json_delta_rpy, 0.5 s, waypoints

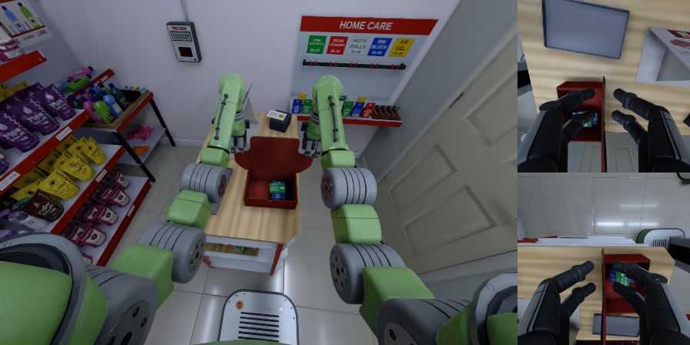R 655 -160 1096, 0 0 -100, -100 0 0, 26, tips 19 -21 147, 18 21 147, -18 21 147, -18 -21 147. L 655 131 1093, 0 0 -100, 100 0 0, 26, tips 19 21 146, 18 -21 146, -18 -21 146, -18 21 146. Base. Head 5 52. Camera 112 6 1623, 62 5 -79, 8 -100 0

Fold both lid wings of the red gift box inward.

{"right": {"position": {"x": -1.3, "y": -0.7, "z": -51.0}, "rotation": {"roll": 0.0, "pitch": 0.0, "yaw": -0.5}, "grip": 0.20, "thumb": {"thumb_x": 0.0, "thumb_y": -0.2, "thumb_z": 0.1}, "index": {"index_x": 0.0, "index_y": 0.1, "index_z": 0.1}, "middle": {"middle_x": 0.0, "middle_y": 0.1, "middle_z": 0.1}, "ring": {"ring_x": 0.0, "ring_y": -0.5, "ring_z": 0.4}}, "left": {"position": {"x": -2.3, "y": -0.3, "z": -49.4}, "rotation": {"roll": 0.0, "pitch": 0.1, "yaw": 1.3}, "thumb": {"thumb_x": 0.0, "thumb_y": 0.1, "thumb_z": 0.0}, "index": {"index_x": 0.0, "index_y": -0.4, "index_z": 0.1}, "middle": {"middle_x": 0.0, "middle_y": -0.4, "middle_z": 0.1}, "ring": {"ring_x": 0.0, "ring_y": 0.0, "ring_z": 0.1}}, "base": {"forward": 0.0, "left": -0.2, "turn_left": 0.0}}
